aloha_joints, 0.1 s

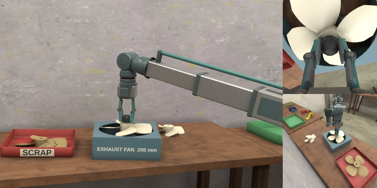R joints 53 100 187 187 0 -100 -108, 549 -652 134, 0 0 -100, -82 57 0, 32. Torso joints 565. Base. Camera 1110 935 524, -36 -92 -17, -93 36 4
[0.917, 1.748, 0.187, 0.187, -0.001, -1.750, -1.887, 0.34, 0.565, 0.000, 0.000, 0.000]

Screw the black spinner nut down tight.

[0.918, 1.748, 0.187, 0.187, 0.001, -1.751, -1.259, 0.00, 0.565, 0.000, 0.000, 0.000]
